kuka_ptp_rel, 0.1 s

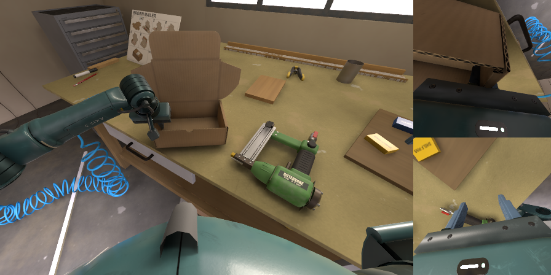R joints 108 107 -82 117 -81 114 -79, 253 -494 163, 1 3 -100, -100 -1 -1, 70. L joints 71 30 -72 99 -129 88 -120, 554 108 41, 45 0 -89, 4 100 2, 9. Torso joints 286. Base. Head -7 46. Camera 110 -10 416, 69 -8 -72, -12 -99 0

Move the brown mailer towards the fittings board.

R: PTP_REL {A1 0.05, A2 0.13, A3 0.06, A4 0.09, A5 0.03, A6 0.05, A7 -0.03}
L: PTP_REL {A1 0.02, A2 0.06, A3 0.02, A4 0.19, A5 -0.02, A6 0.08, A7 0.10}
L: GRIP(0.0)
SET_base({forward -3.2, left -8.5, turn_left 0.57})
